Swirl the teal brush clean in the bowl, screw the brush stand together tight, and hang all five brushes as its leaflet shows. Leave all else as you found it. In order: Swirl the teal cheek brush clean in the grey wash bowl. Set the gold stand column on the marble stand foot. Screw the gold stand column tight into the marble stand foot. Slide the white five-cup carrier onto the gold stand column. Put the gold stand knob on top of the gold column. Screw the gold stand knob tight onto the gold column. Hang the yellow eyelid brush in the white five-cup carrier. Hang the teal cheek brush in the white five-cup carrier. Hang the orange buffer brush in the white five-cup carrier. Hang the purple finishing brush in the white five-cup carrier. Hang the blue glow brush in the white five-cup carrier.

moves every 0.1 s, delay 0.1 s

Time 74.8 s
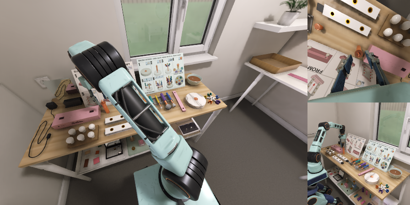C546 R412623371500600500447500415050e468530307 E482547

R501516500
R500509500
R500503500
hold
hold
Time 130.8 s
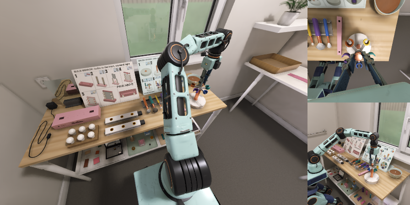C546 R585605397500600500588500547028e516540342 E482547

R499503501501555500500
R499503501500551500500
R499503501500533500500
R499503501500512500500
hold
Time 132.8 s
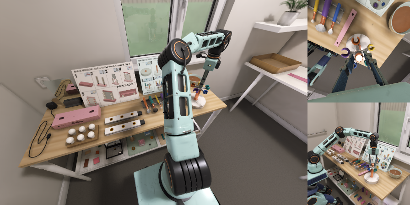C546 R584606397500600500530500595038e518536339 E482547

R500499500500446500500e507491494
R501500500500445499500
R500500500500445499500
R500499500500445500500
R500499500499445500500e509493494
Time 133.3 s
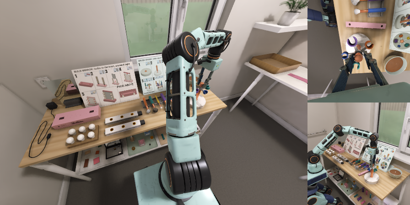C546 R584606397500600500434500575038e523530335 E482547

R500500500500445499500
R500500500500445499500
R500500500500446500500
R500500500500446500500e509495494
R500500500500445500500
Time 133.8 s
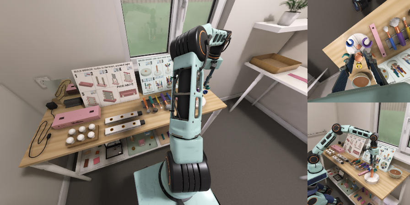C546 R584606397500600500402500481038e527526331 E482547

R500500500500445499500
R501500500500445499500
R500500500500445500500
R500500500500446500500e507496496
R500499500500449499500
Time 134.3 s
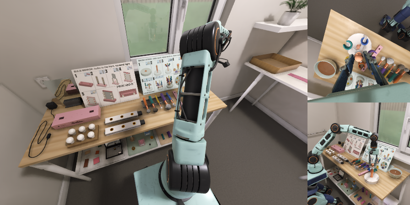C546 R584606397500600500467500406038e532523328 E482547

R499500500500469499500
R500500500500490500500
hold
R500500500500500500475
hold
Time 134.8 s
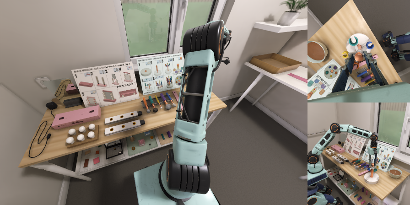C546 R584606397500600500495500400036e533522327 E482547

hold
hold
hold
hold
R500500500500504500500
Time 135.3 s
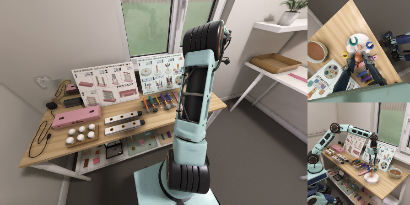C546 R584606397500600500495500400027e533522327 E482547

R500500500500523500500
R500500500500543500500
R500500500500553501500
R500500500500554501500
R500500500500554501500e489507508
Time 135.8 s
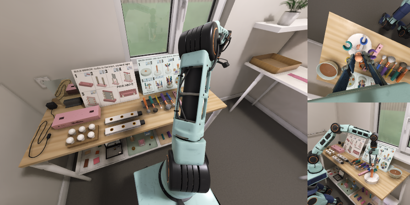C546 R584606397500600500428500431027e530524329 E482547

R499500500500555500500
R499500500500555500500
R500500500500554501500
R500500500500554501500e491509509
R499500500500555501500
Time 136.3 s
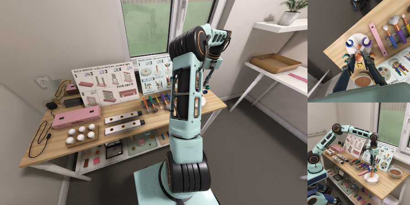C546 R584606397500600500404500527027e524528333 E482547

R499500500501555501500
R499500500501554501500
R499501500501554501500e492511508
R499501500501555501500
R499501500501554501500
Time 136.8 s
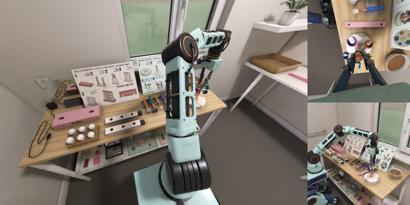C546 R584606397501600499465501594027e521532337 E482547

R499501500501554501500
R499501500501555501500e492511508
R499501500501555500500
R499501501501555500500
R499501501501555500500
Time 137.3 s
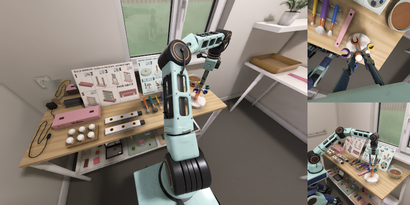C546 R584606397500600499562501578027e517538341 E482547

R499501500501555500500e492512507
R499501500501555500500
R499501501500555500500
R499501501500551500510
R499501500500532500500
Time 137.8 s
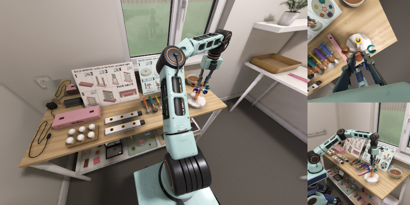C546 R584606398500600500597500477029e515544345 E482547

Re498505502
hold
R501500500500500500500
hold
hold
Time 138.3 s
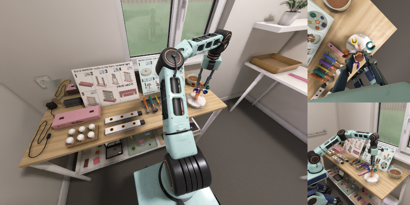C546 R584606397500600500595500468038e514545345 E482547

hold
R500500500500477499500
R500500500500454499500
R500500500500446500500e503490495
R500500500500445500500
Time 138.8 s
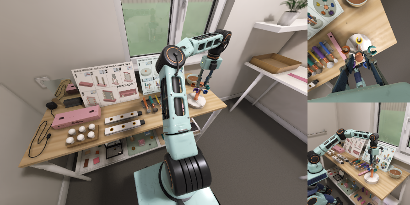C546 R584606397500600500598500522038e515542344 E482547

R500500500500445499500
R500499500500446500500
R501499500500445500500e506491494
R501500500500445499500
R499500500500446499500
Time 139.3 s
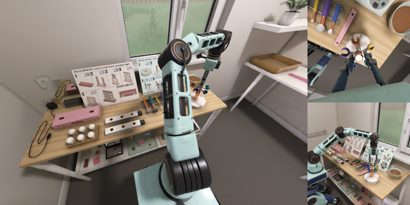C546 R584606397500600500540500592038e517537340 E482547

R500500500499446500500
R501500500499445500500e508492494
R500500500500445500500
R499500500500445500500
R500499500500446500500e508492493
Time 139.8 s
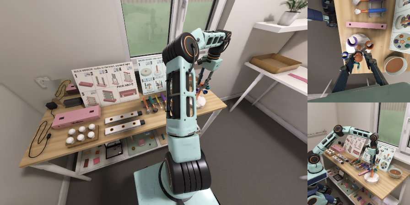C546 R584607397500600500441500581038e521532337 E482547

R500499501500446500500
R500499500500446499500
R500500499500445499500
R500500500500445500500e508494494
R500500500500445500500
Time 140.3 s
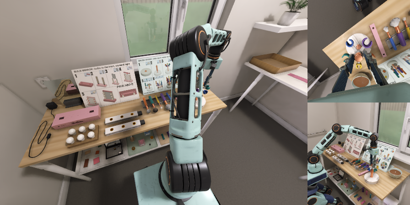C546 R584606397500600500402500481038e527526332 E482547

R501500500500445500500
R500500500500446500500
R500500500500449499500
R500500500500468499500
hold
